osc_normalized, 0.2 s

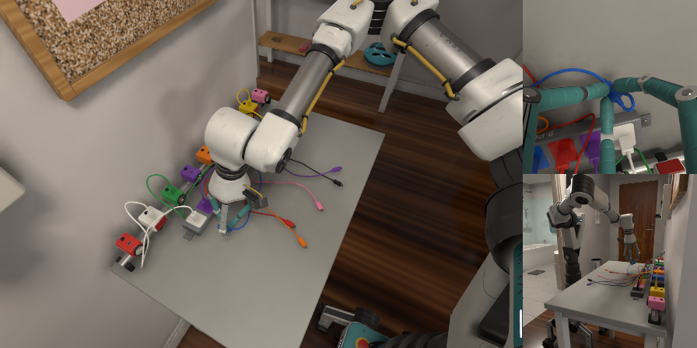R 530 -40 57, 11 13 -98, 64 75 17, 8, tips 0 -7 198, 11 4 199, -11 2 199. Base. Camera 277 201 681, 32 -53 -79, -88 -47 -4

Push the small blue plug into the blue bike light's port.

[0.033, -0.006, -0.002, 0.082, -0.092, -0.190, 1.00, 0.000, 0.000, 0.000, 0.000, 0.000, 0.000, 0.000, 0.000, 0.000, 0.000, 0.000, 0.000]
